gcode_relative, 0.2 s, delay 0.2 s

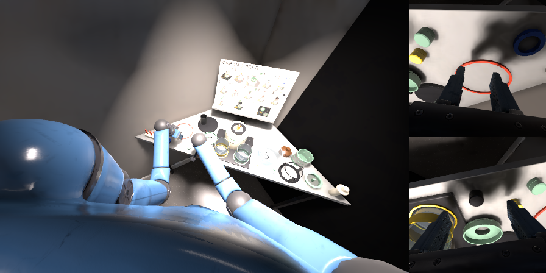R 491 159 858, 32 0 -95, 0 100 0, 94. L 531 356 860, 40 -7 -91, 18 98 0, 44. Base. Camera 98 23 1625, 53 18 -83, 32 -95 0

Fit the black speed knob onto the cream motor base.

T1 G91 G1 X0.5 Y0.4 Z-3.5 A0.0 B0.0 C0.0 S54.0
